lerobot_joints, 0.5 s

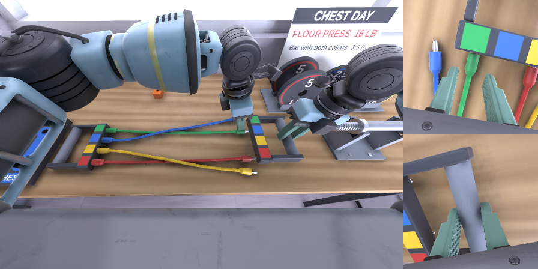R joints 136 66 -101 125 100 -78 57, 427 -255 54, 1 20 -98, 2 -98 -20, 26. L joints 128 3 -91 87 95 -75 -4, 474 -117 64, 1 -25 -97, -100 -2 0, 32. Torso joints 306. Base. Head 0 57. Camera 215 -1 393, 54 0 -84, 0 -100 0
{"right_j1.pos": 135.9, "right_j2.pos": 65.5, "right_j3.pos": -100.9, "right_j4.pos": 125.1, "right_j5.pos": 100.0, "right_j6.pos": -77.6, "right_j7.pos": 57.4, "right_grip.pos": 24, "left_j1.pos": 127.9, "left_j2.pos": 2.9, "left_j3.pos": -90.8, "left_j4.pos": 87.4, "left_j5.pos": 95.4, "left_j6.pos": -74.9, "left_j7.pos": -4.4, "left_grip.pos": 29, "t1.pos": 306.2, "forward.pos": 0.0, "left.pos": 0.0, "turn_left.pos": 0.0, "pan.pos": -0.1, "tilt.pos": 57.3}

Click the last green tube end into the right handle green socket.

{"right_j1.pos": 135.9, "right_j2.pos": 65.5, "right_j3.pos": -100.8, "right_j4.pos": 125.0, "right_j5.pos": 100.2, "right_j6.pos": -77.6, "right_j7.pos": 57.4, "right_grip.pos": 1, "left_j1.pos": 126.7, "left_j2.pos": 2.4, "left_j3.pos": -91.5, "left_j4.pos": 87.2, "left_j5.pos": 94.2, "left_j6.pos": -74.1, "left_j7.pos": -4.6, "left_grip.pos": 29, "t1.pos": 306.2, "forward.pos": -0.1, "left.pos": 0.2, "turn_left.pos": 0.0, "pan.pos": -0.2, "tilt.pos": 57.2}
